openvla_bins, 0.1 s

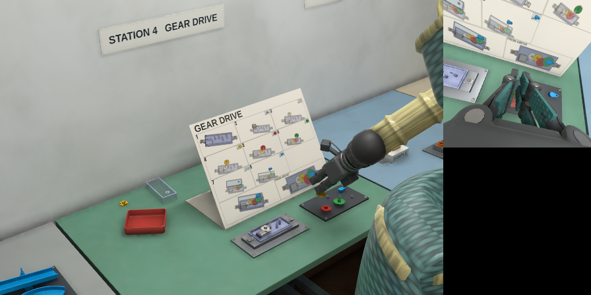R 273 99 1548, -38 43 82, 80 -30 52, 6. Camera 900, -3 -89 -46

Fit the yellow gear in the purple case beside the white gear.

119 131 123 128 115 121 1
